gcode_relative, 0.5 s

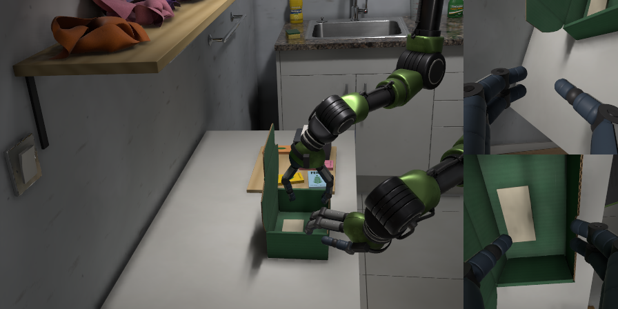R 471 -20 117, 0 -1 -100, -97 26 0, 66, tips 0 -42 146, 12 41 147, -12 41 147. L 508 294 200, 59 -71 -39, -60 -6 -80, 31, tips 0 25 145, 12 -24 147, -12 -24 147. Base. Camera 719 1266 822, -4 -91 -40, -99 8 -8

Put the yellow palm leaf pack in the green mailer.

T1 G91 G1 X-22.0 Y-75.7 Z-0.3 A1.2 B-0.2 C-18.9 S65.9
T2 G91 G1 X0.0 Y0.0 Z0.0 A0.0 B0.0 C0.0 S31.6
